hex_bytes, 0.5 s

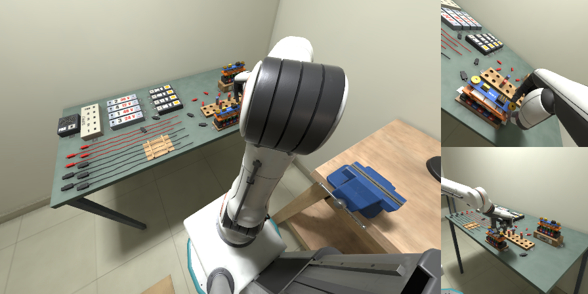R 104 472 643, -4 100 6, -54 -7 84, 12, tips 21 43 177, 22 90 178, 9 63 99, -14 58 89, -30 58 80. Base. Camera 589, 0 80 60, 100 0 0

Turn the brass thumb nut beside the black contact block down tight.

8047FF7FE800800800FFF72F8A07FC8C47677F5800800800800800800800800800800800800
